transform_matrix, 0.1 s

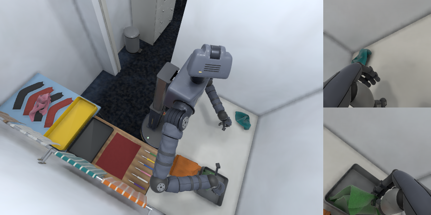R 523 -343 1021, -1 0 -100, 100 6 -1, 1, tips 13 36 124, 22 52 126, 4 52 128, -13 47 122, -28 49 110. L 469 154 892, 0 0 -100, -90 -43 0, 40, tips 15 -19 124, 21 -75 125, 4 -74 125, -12 -75 122, -28 -77 109. Base. Camera 48 -497 2085, -10 38 -92, 85 51 12
right matrix: -0.063 0.998 -0.008 0.523 0.998 0.063 -0.001 -0.343 0.000 -0.008 -1.000 1.021; gripper: 0.001; thumb: 0.013 0.036 0.124; index: 0.022 0.052 0.126; middle: 0.004 0.052 0.128; ring: -0.013 0.047 0.122; little: -0.028 0.049 0.110
left matrix: 0.433 -0.901 0.001 0.469 -0.901 -0.433 0.000 0.154 0.000 -0.001 -1.000 0.892; gripper: 0.040; thumb: 0.015 -0.019 0.124; index: 0.021 -0.075 0.125; middle: 0.004 -0.074 0.125; ring: -0.012 -0.075 0.122; little: -0.028 -0.077 0.109
base: 0.000 0.000 0.000

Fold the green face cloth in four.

right matrix: -0.061 0.998 -0.007 0.540 0.998 0.061 -0.001 -0.342 0.000 -0.007 -1.000 1.009; gripper: 0.000; thumb: 0.023 0.082 0.096; index: 0.018 0.025 0.111; middle: 0.005 0.034 0.117
left matrix: 0.433 -0.901 0.001 0.469 -0.901 -0.433 0.000 0.154 0.001 -0.001 -1.000 0.892; gripper: 0.041; middle: 0.004 -0.075 0.125
